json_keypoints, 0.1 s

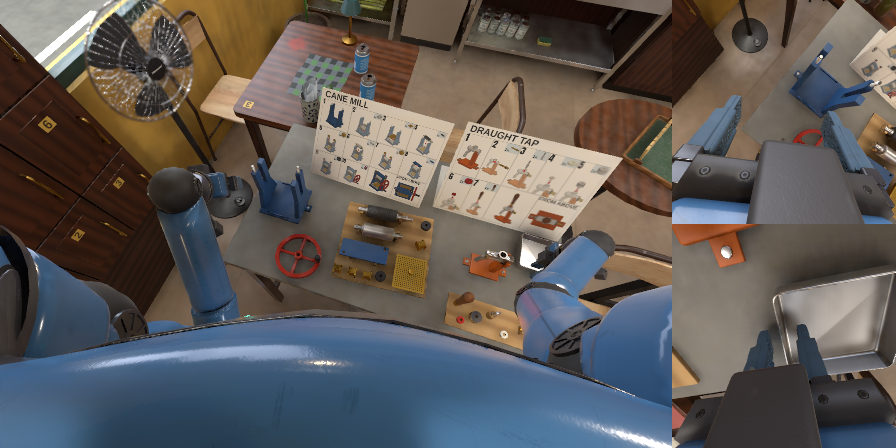R 390 -606 824, 0 0 -100, 96 -29 0, 30. L 446 313 1125, 55 15 -82, 26 -97 0, 94. Base. Camera 93 3 1708, 43 3 -90, 7 -100 0
{"right": {"points": [390.0, -606.1, 944.3, 365.6, -598.8, 824.4, 413.6, -613.2, 824.2]}, "left": {"points": [379.5, 295.0, 1223.1, 460.5, 257.9, 1124.5, 430.8, 368.0, 1124.6]}, "base": [0.0, 0.0, 0.000]}

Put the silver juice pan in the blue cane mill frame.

{"right": {"points": [389.2, -605.6, 942.2, 365.1, -598.6, 822.2, 413.1, -613.0, 822.2]}, "left": {"points": [378.6, 295.6, 1223.2, 459.7, 258.5, 1124.7, 430.0, 368.5, 1124.8]}, "base": [-0.1, 0.0, 0.000]}
